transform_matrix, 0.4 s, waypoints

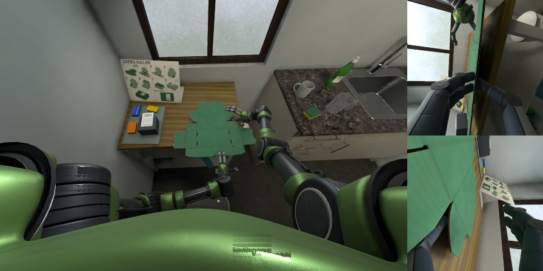R 696 -153 70, 33 91 -24, 9 22 97, 98, tips 0 -58 146, 12 57 147, -12 57 147. L 388 -92 82, 97 4 -24, -23 -8 -97, 0, tips 0 7 144, 12 -7 146, -12 -7 146. Base. Camera 98 2 864, 47 2 -88, 4 -100 0
right matrix: -0.940 0.086 0.331 0.696 0.342 0.223 0.913 -0.153 0.005 0.971 -0.239 0.070; gripper: 0.098; thumb: 0.000 -0.058 0.146; index: 0.012 0.057 0.147; middle: -0.012 0.057 0.147
left matrix: 0.060 -0.234 0.970 0.388 -0.996 -0.076 0.043 -0.092 0.064 -0.969 -0.238 0.082; gripper: 0.000; thumb: 0.000 0.007 0.144; index: 0.012 -0.007 0.146; middle: -0.012 -0.007 0.146
base: 0.000 0.000 0.000

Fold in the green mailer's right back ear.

right matrix: -0.939 0.086 0.332 0.700 0.343 0.221 0.913 -0.122 0.005 0.971 -0.237 0.070; gripper: 0.099; index: 0.012 0.057 0.146; middle: -0.012 0.057 0.146
left matrix: 0.059 -0.234 0.971 0.388 -0.996 -0.076 0.042 -0.092 0.064 -0.969 -0.237 0.057; thumb: 0.000 -0.013 0.133; index: 0.012 0.012 0.136; middle: -0.012 0.012 0.136
